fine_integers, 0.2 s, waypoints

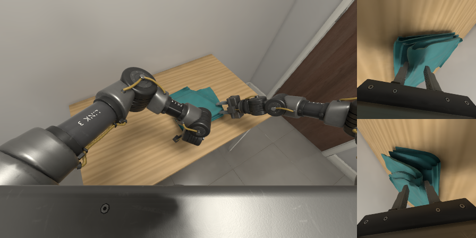R 594 -233 83, 44 59 -68, -62 -35 -71, 41. L 504 -62 82, 71 -4 -71, 66 38 64, 40. Base. Head 0 58. Camera 119 0 724, 53 0 -85, 0 -100 0
59368,-23330,8258,-20725,10432,-1810,4051,50426,-6234,8213,13588,20020,5205,3980,0,0,0,8,10120

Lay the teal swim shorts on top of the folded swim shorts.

58784,-23553,8733,-20728,10425,-1804,4050,49950,-6319,8701,13640,19956,4797,3978,3,0,-3,8,10113
